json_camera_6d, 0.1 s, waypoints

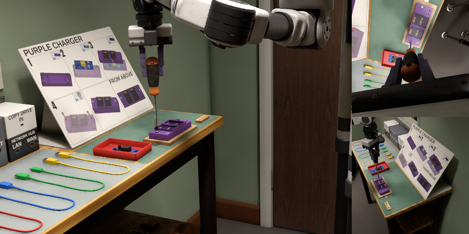R -61 -120 1540, 5 95 30, 100 -6 2, 32. Camera 518, -5 -96 -29
{"arm": {"position": [-0.061, -0.120, 1.540], "rotation": [-0.039, -0.294, 0.955, 0.998, -0.061, 0.022], "gripper": 0.032}}

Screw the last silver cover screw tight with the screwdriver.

{"arm": {"position": [-0.057, -0.119, 1.540], "rotation": [0.653, -0.247, 0.716, 0.756, 0.154, -0.637], "gripper": 0.022}}
